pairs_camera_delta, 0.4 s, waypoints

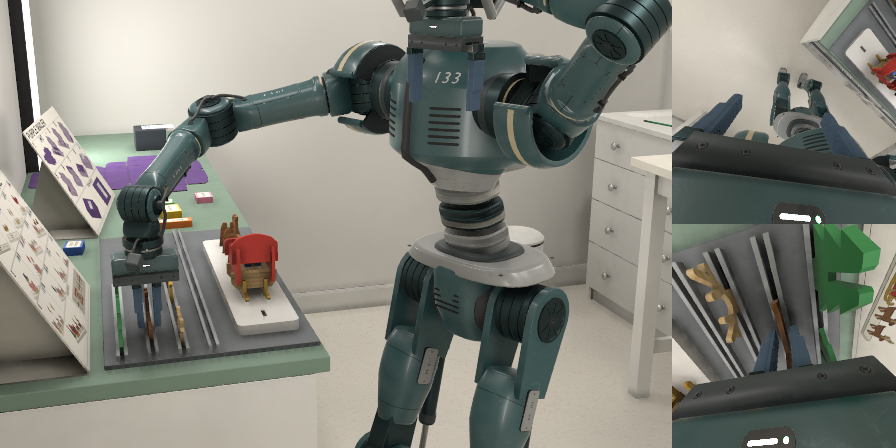R -326 166 1565, 2 96 28, -97 9 -24, 17. L 162 -190 1352, 1 96 28, -62 -21 75, 110. Base. Camera 620, -1 -96 -27

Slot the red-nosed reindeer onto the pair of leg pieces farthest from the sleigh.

R: position x=+0 y=+0 z=+0 rotation rx=+0.0 ry=+0.0 rz=+0.0 grip=-17 | base forward=+0 left=+0 turn_left=+0.0
